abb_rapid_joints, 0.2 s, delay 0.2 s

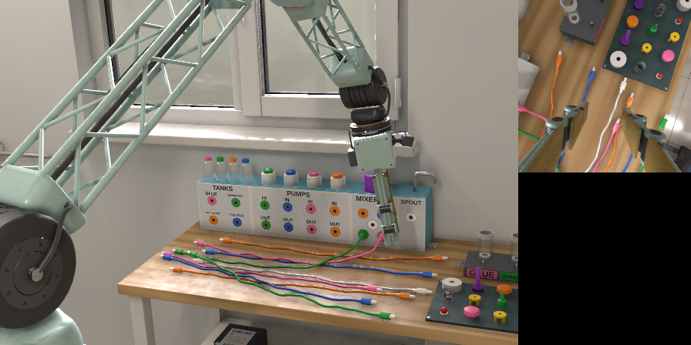R joints 15 53 82 -13 40 72, 922 -294 143, 5 -16 -99, -98 -22 -1, 60. Torso joints 153. Camera -576 -621 761, 88 38 -29, 38 -92 -6
MoveAbsJ [15.3,52.8,82.4,-13.0,40.5,71.5], vmax, fine, tool0;
g_MoveTo 60.2;
Set_torso [152.6];

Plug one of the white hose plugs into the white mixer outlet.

MoveAbsJ [17.0,55.0,82.9,-14.6,40.0,84.8], vmax, fine, tool0;
